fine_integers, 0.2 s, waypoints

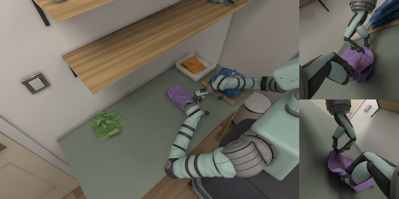R 465 -28 826, 8 20 -98, 67 71 20, 0, tips 12 23 104, 16 36 103, 4 36 105. L 456 49 826, 15 -17 -97, -87 44 -21, 0, tips 13 -28 104, 18 -39 104, 3 -39 104. Base. Camera 83 578 1720, 52 -34 -78, -62 -78 -7
46454,-2827,82603,11433,29022,3456,9,1207,2328,10409,1585,3557,10295,384,3637,10486,45598,4859,82615,-16052,26379,-3514,0,1297,-2833,10388,1837,-3945,10445,341,-3884,10403,0,0,0

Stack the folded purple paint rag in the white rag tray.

44756,-2816,81343,11579,29551,2738,0,1410,3532,10111,1648,3055,10048,412,3394,10274,43890,4932,81354,-16546,26771,-2782,0,1346,-3688,10154,1709,-3323,10206,363,-3694,10302,-6,-11,1
